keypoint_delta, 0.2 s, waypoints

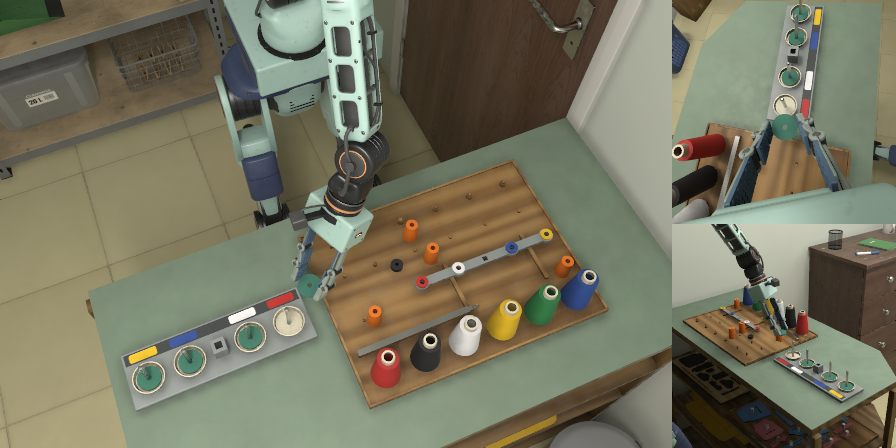R -64 1096 496, -32 89 -32, -72 -1 69, 42. Base. Camera 1221, -2 87 48, 100 2 0

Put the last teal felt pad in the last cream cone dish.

R470499474494500502502501497 B500500500
